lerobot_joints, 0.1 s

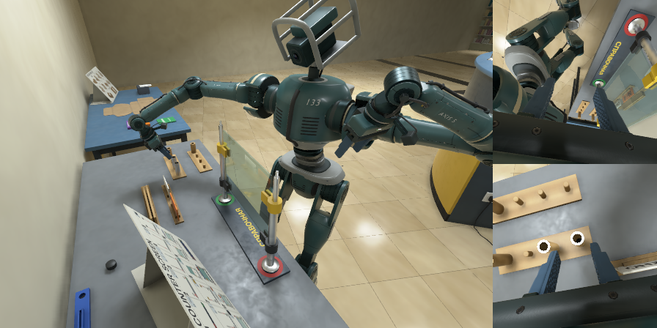R joints 98 72 -124 64 110 -97 10, 336 -555 133, -46 19 -87, 38 93 0, 44. L joints 127 82 -90 130 141 -99 -50, 237 243 404, -16 -40 -90, 94 -35 -1, 56. Torso joints 426. Base. Camera 862 435 721, -63 -57 -52, -67 74 0
{"right_j1.pos": 97.8, "right_j2.pos": 71.7, "right_j3.pos": -124.4, "right_j4.pos": 63.7, "right_j5.pos": 110.1, "right_j6.pos": -96.6, "right_j7.pos": 9.8, "right_grip.pos": 40, "left_j1.pos": 127.4, "left_j2.pos": 82.3, "left_j3.pos": -89.6, "left_j4.pos": 129.9, "left_j5.pos": 141.2, "left_j6.pos": -99.5, "left_j7.pos": -49.7, "left_grip.pos": 51, "t1.pos": 426.3, "forward.pos": 0.0, "left.pos": 0.0, "turn_left.pos": 0.0}

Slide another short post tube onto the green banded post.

{"right_j1.pos": 96.0, "right_j2.pos": 72.0, "right_j3.pos": -124.3, "right_j4.pos": 64.7, "right_j5.pos": 110.2, "right_j6.pos": -94.2, "right_j7.pos": 9.6, "right_grip.pos": 40, "left_j1.pos": 127.4, "left_j2.pos": 82.3, "left_j3.pos": -89.6, "left_j4.pos": 129.9, "left_j5.pos": 141.2, "left_j6.pos": -99.5, "left_j7.pos": -49.7, "left_grip.pos": 51, "t1.pos": 426.2, "forward.pos": 0.1, "left.pos": 0.0, "turn_left.pos": 0.0}
